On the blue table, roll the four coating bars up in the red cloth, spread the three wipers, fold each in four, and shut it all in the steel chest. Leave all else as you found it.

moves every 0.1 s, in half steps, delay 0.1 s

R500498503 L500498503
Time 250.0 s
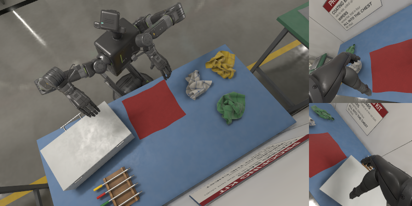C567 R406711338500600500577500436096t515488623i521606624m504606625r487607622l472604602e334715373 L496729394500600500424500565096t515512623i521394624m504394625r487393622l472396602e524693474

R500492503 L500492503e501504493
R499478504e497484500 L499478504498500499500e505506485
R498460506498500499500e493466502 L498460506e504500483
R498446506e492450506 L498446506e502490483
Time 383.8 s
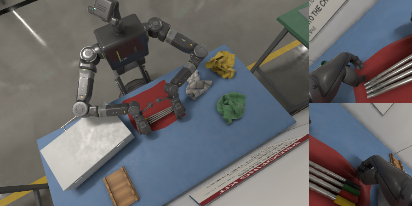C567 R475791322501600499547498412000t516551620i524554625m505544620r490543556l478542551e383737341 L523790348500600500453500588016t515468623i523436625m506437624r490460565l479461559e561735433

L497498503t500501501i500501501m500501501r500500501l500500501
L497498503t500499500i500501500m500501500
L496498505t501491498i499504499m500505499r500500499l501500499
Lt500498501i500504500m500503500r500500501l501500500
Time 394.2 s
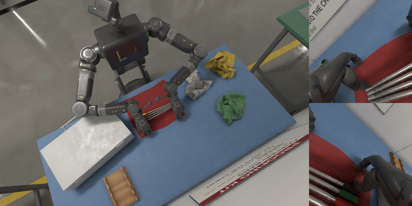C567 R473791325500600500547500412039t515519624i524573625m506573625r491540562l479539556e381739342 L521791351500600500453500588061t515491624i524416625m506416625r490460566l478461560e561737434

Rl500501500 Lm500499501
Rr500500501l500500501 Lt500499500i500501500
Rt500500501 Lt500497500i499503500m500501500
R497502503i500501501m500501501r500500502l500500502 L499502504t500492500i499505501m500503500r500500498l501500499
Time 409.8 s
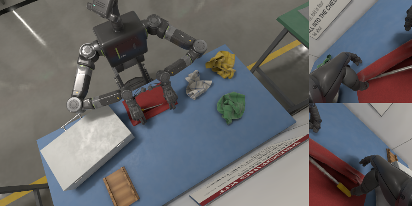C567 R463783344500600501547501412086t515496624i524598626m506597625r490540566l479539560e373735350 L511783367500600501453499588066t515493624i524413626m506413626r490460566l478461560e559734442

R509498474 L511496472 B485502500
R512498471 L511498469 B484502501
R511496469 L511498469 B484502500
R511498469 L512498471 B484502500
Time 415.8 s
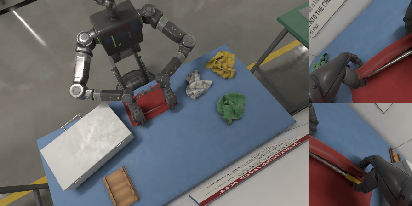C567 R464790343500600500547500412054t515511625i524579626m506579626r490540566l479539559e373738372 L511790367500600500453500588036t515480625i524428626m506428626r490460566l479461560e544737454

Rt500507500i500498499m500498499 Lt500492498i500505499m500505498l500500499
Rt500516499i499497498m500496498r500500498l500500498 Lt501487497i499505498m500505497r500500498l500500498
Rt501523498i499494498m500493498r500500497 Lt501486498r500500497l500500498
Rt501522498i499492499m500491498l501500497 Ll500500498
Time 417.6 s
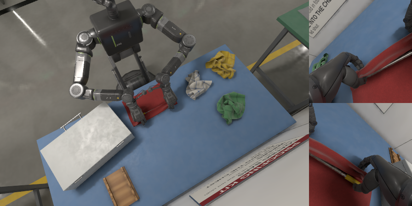C567 R464790343500600500547500412052t515511624i524577625m507578625r490543556l478542551e373738372 L510789367500600500453500588029t515478624i523433625m507434625r490459562l479460556e544736454

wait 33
L500504503
hold
hold
hold
R499502502
hold
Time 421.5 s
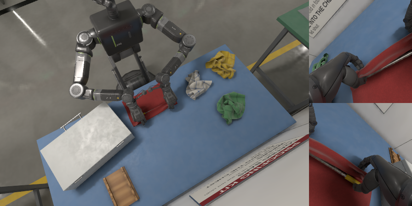C567 R464790343500600500547500412052t515511624i524577625m507577625r490543556l478542551e373738372 L510789367500600500453500588029t515477624i523433625m507434625r490459562l479460556e544736454

L500504503
hold
hold
hold
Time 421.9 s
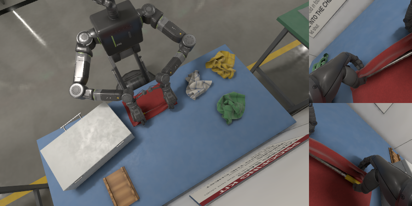C567 R464790343500600500547500412052t515511624i524577625m507577625r490543556l478542551e373738372 L510789367500600500453500588028t515477624i523433625m507434625r490459562l479460556e544736454

hold
hold
hold
hold
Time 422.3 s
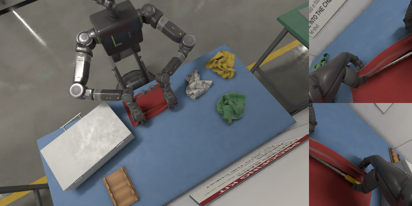C567 R464790343500600500547500412051t515511624i523577625m507577625r490543556l478542551e373738372 L510789367500600500453500588028t515477624i523434625m507434625r490459562l479460556e544736454

hold
hold
L500506503
Rt501517498i500493499m499492498
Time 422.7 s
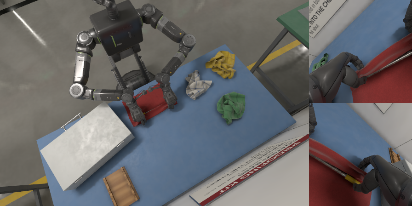C567 R464790343500600500547500412051t515511624i523577625m507577625r490543556l478542551e373738372 L510789367500600500453500588028t515477624i523434625m507434625r490459562l479460556e544736454

Rt501511499i500496499m499495499r500500501l500500501 Lt501490498m500504499r500500499l500500499
Rt501510499r500499503l501499502 Lt501491498
Ri500496500
Rt501508500i500499500m500499500l501499502 L500504503t501494499i500501500m499501500r500500501l500500501
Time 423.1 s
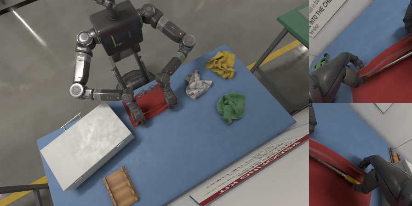C567 R464790343500600500547500412052t515510624i524577625m506577625r490542559l479541553e373738372 L510789367500600500453500588027t515476624i523434625m507434625r490459561l478460555e544736454

Rt501502500i500505500m500505500r500500502l501499504 Lt500502500i500494500m499494500r500500502l500500502
R499500502t500497500i500509500m500509500r500499507l500499503 L500502503t500507500i500490500m500490500r500502503
Rt500496500i500509500m500508500 Lt500508500i500490500m500490500r500501503l500500502
R500496500t500496500l500500502 L502498501t500507500
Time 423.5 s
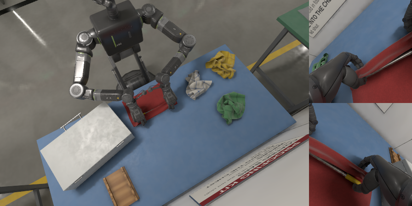C567 R464790343500600501547501412063t515508624i524586625m506586625r490541565l479540556e373738372 L510790367500600501453499588042t515481624i523425625m506425625r491461564l478460557e544736455

R500494500i500502500 Li500498500r500499502l501501502
R500486503l500500502 L499486502t500501500
R498480506 L497480503
R498474506l500500501 L498476506
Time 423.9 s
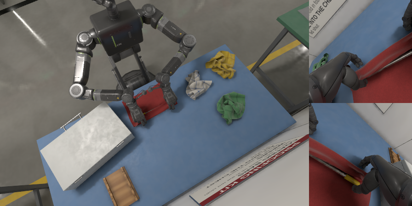C567 R464788343500600500547500412067t515506624i524588625m506587625r490541566l478539559e372737371 L510788367500600500453500588047t515484624i523423625m506422625r491460566l479461559e544736454

R498474506498500499500 L499476507497500500500
R495472512490500496500e486488498 L494472513490500496500
R489470519479500490500e475492502 L489468519482500490500
R488466524475500486500 L486466525475500486500
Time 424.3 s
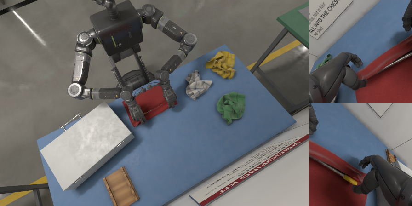C567 R463783344503600493547493412067t515506624i524588625m506587625r490541566l478540559e370735371 L509783369503600494453507588047t515484624i523423625m506422625r491460566l479461559e546735456

R486466525475500486500 L486466525473500485500
R489468525475500486500 L488470526475500486500e511500518
R489470522476500488500 L488470524476500488500e509496513
R493480518484500491500 L491478516484500491500
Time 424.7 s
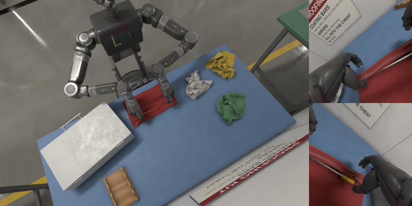C567 R461776348513596476545472415067t515506624i524588625m506587625r490541566l478540559e364736373 L507776373513596476455528585047t515484624i523423625m506422625r491460566l479461559e548734460

R496490507
L500498503
L502500501500500500500
hold
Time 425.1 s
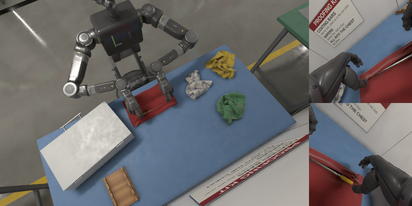C567 R460775349515595473545469416067t515506624i524588625m506587625r490541566l478540559e363736373 L507775374515595473455531584047t515484624i523423625m506422625r491460566l479461559e549734461

hold
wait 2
L499498502t513495501i501491500m500497501r499500501
Lt540473494i502472497m500482503r499501513l500501504
Lt552452479i503450484m500458499r496477546l497496526
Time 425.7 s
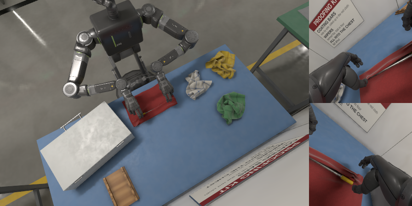C567 R460775349514595473545469416067t515506624i524588625m506587625r490541566l478540559e363736373 L507775374515595473455531584048t523481625i524417625m506420626r490460567l479461559e549735461

Lt538437462i502449475m499442486r492427548l488465544
Lt501436455i501466478m498447476r493398513l485426527
Lt484456468i500486488r497426489l484427501
Lt486480485i500495494m499488489r500470484l489458485
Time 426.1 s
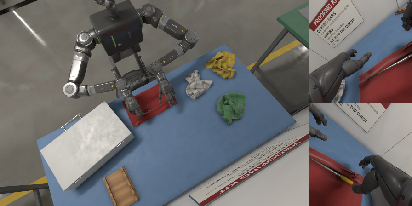C567 R460775349514595473545469416067t515506624i524588625m506587625r490541566l478540559e363736373 L507775374514595473455531584036t568407582i527360601m505353610r482374613l467407604e549735461

Lt493494496m500497496r500491491l497487490
Lt497499501m500498497r499494493l498493494
Rt513506501i500508499m500503501r500499501 Li500499499r500495495l499496496
Rt540528496i501523495m500514501r500499515l501498504 Lt499500501l499497497
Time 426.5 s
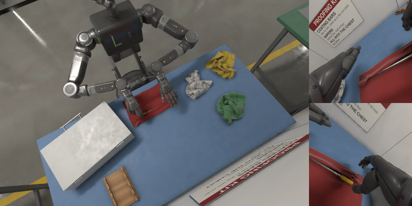C567 R460775349514595473545469416067t515506624i524588625m506587625r490541566l478540559e363736373 L507775374515595473455531584029t556396574i527357597m504347602r482356598l460379587e549735461

Rt554552481i502541484m499539496r497519544l497506528 Ll500499498
Rt540570463i502543476m498554482r493569549l488538544
Rt502571454i501526482m498543480r493600515l477573526 Lt499500500
Rt485547469i500511491m499524483r496577489l483571499
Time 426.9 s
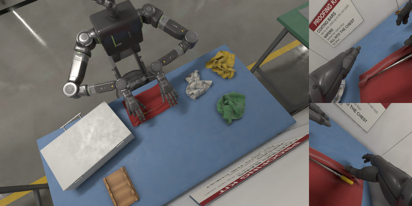C567 R460775349514595473545469416052t577568598i526634606m505637616r485584621l468559600e363736373 L507775374515595473455531584029t556396574i527357597m504346602r483355597l460378585e549735461

Rt484522485i501506493m500510490l496542485 Lt501500500
Rt492506497r500510491 Lt501500500
Rt495503499r500507494l502507493
R500498500m500501499r500505495 L500498500 B499500500
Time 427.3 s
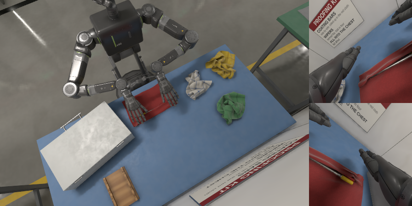C567 R460775349514595473545469416030t558602575i527643597m505653602r483641601l459618590e363736373 L507775374515595473455531584030t556396574i527357597m504346602r483355597l460377585e549735461

R503498497 L503498497t501500500 B497500500
R505498494 L505496494 B495500500
R506496490t501500500r500499500 L506496490t499500500 B493500500
R509496487r500499500 L509496487t497499500 B491500500
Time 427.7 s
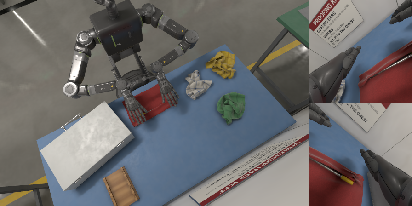C567 R461775349514595473545470416029t556604574i527643597m504653602r483642601l460623585e363736374 L507775374514595473455531584030t557397574i527357597m504346602r483355597l460377585e548734462

R510496482t499500500r499503496 L510498482 B489499500
R511498481r499505494 L511498481t499499500 B488499500
R512498476 L512498476 B486499500
R517498475 L514496475 B485500500
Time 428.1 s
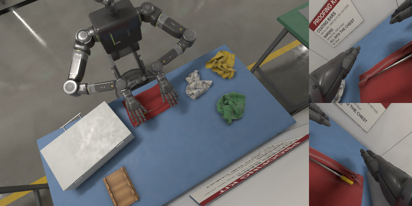C567 R460775349514595473545470416029t555604574i527643597m504653602r483641602l460623585e362736378 L507775374515595473455531584029t555396574i527357597m504346602r483355597l460377585e544734465

R517496475 L517496475 B485500500
R515496473 L518498473t500500501 B484500500
R515498473e515492495 L518498473e496492489 B484499500
R516498472 L515498473t499500500 B484499500
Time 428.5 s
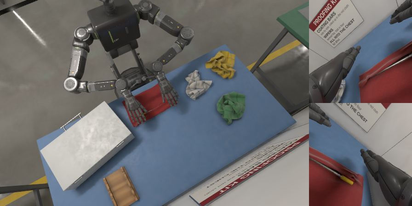C567 R461775349514595473545470416029t555604574i527643597m504653602r483642601l460623585e362736384 L507775374514595473455530584030t556396575i527357597m504346602r483355597l460377585e540734469

R515498473 L515496473 B485499500
R515496473 L514498475 B485500500
R515496476 L515498476t501500500 B486500500
R513496479 L514498478 B487500500
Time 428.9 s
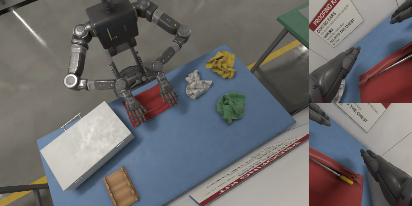C567 R461775349514595473545470416029t555604574i527643597m504653602r483642601l460623585e363735388 L507775374514595473455531584030t555396575i527357597m504346602r483355597l460377585e536733473

R512498484 L513498482 B488499500
R510500482 L509498484 B490499500
R507498485 L506496487t501500500 B492500500
R505498491 L506496490 B494500500
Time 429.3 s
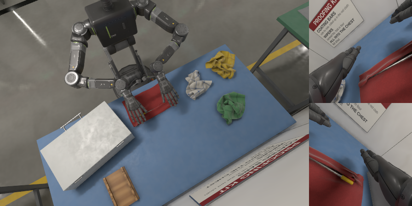C567 R460775349514595473545469416029t555604574i527643597m504653602r483642601l460623585e363735392 L507775374514595473455531584030t556396575i527357597m504346602r483355597l460377585e532733475

R505498494 L505498494t499500500 B496500500
L503498500t497499500 B498500500
hold
Lt499499500
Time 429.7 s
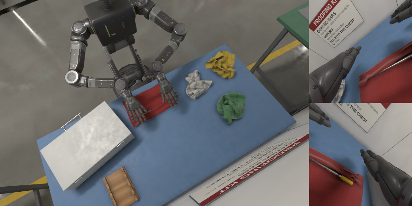C567 R461775349514595473545469416029t555604574i527643597m504653602r483642601l460623585e363735393 L507775374514595473455531584030t555396575i527357597m504346602r483355597l460377585e531733475

hold
hold
R507520504497492497500 L494522498496508499500
R516544503494486495500r500499500 L488546492493514499500t500500499
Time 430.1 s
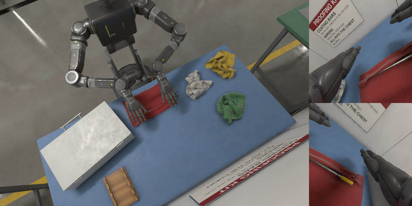C567 R461775349515595473545469416029t555604574i527643597m504653602r482642601l460623585e363736393 L507775374514595472455531584030t556396574i527357597m504346602r483355597l460377585e531734476

R519560503494482495500r500503496 L485560490491518498500t499500500
R520556504492482493500 L484556488491518498500t499500500
R519556503492482493500 L484558491491518498500t499500500
R519556506492482493500 L484558491491518498500t499499500e490532505
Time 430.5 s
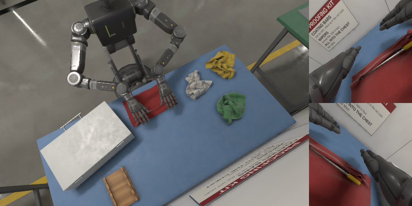C567 R465787349522593471554463424029t555604574i527643597m504653602r483642602l460623585e363743396 L504787371512593466467536587030t556396574i527357597m504346602r483355597l460377585e530742478

R519554503492482493500 L485558490490518496500t501500500e489530504
R517552504494482495500 L485554490491518498500t501500500
R511540502495488496500 L491540495494512500500
R504522501 L497522500t501501500
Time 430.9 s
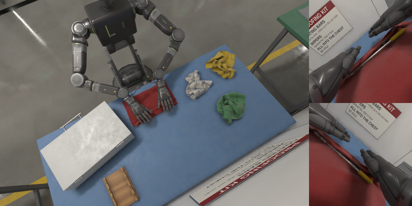C567 R469798349529591470561458433029t555604574i527643597m505653602r483642601l460623585e364749398 L501799368509591459479542588030t557396574i527357597m504346602r483355597l460377585e528747478

R499510502e504502501 L502510501
R499508502 L500510503t499500500
R499510502 L499510502
R500512503 L499512502
